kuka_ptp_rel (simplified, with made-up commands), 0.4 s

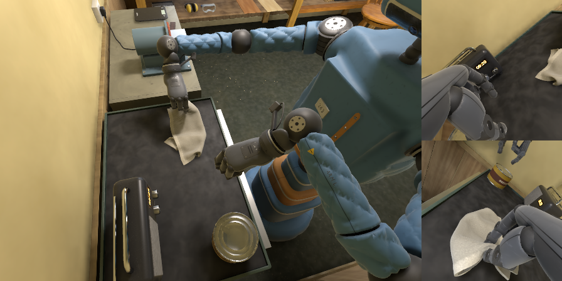R joints 74 32 -53 57 102 -88 -70, 596 -223 76, 0 11 -99, 0 99 11, 0, tips 15 38 124, 24 56 125, 6 45 64, -14 43 57. L joints 93 33 -78 117 54 -94 78, 510 95 166, 8 -1 -100, -100 2 -8, 28, tips 17 -16 123, 26 -77 125, 6 -44 75, -13 -41 67. Torso joints 406. Camera 644 303 670, -17 -51 -84, -97 25 4

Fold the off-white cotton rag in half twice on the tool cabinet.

R: PTP_REL {A1 0.58, A2 -0.04, A3 0.16, A4 0.53, A5 0.02, A6 -0.39, A7 0.96}
R: GRIP(0.1)
